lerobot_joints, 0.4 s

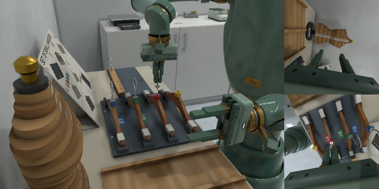R joints 88 49 -92 119 113 -103 39, 407 -201 162, 0 0 -100, 89 -46 0, 3. L joints 38 37 -68 111 -34 -52 15, 540 78 189, 93 -36 0, 0 0 100, 52. Torso joints 354. Base. Camera 869 322 487, -53 -70 -49, -80 60 0
{"right_j1.pos": 87.5, "right_j2.pos": 49.5, "right_j3.pos": -92.0, "right_j4.pos": 118.6, "right_j5.pos": 113.3, "right_j6.pos": -102.8, "right_j7.pos": 39.3, "right_grip.pos": 3, "left_j1.pos": 38.1, "left_j2.pos": 36.7, "left_j3.pos": -68.2, "left_j4.pos": 111.2, "left_j5.pos": -34.4, "left_j6.pos": -51.7, "left_j7.pos": 14.9, "left_grip.pos": 47, "t1.pos": 354.0, "forward.pos": 0.0, "left.pos": 0.0, "turn_left.pos": 0.0}

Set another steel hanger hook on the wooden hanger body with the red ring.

{"right_j1.pos": 86.8, "right_j2.pos": 49.5, "right_j3.pos": -92.1, "right_j4.pos": 118.6, "right_j5.pos": 112.2, "right_j6.pos": -102.2, "right_j7.pos": 39.2, "right_grip.pos": 0, "left_j1.pos": 38.1, "left_j2.pos": 36.7, "left_j3.pos": -68.2, "left_j4.pos": 111.1, "left_j5.pos": -34.4, "left_j6.pos": -51.6, "left_j7.pos": 14.9, "left_grip.pos": 47, "t1.pos": 354.0, "forward.pos": 0.0, "left.pos": 0.2, "turn_left.pos": 0.0}
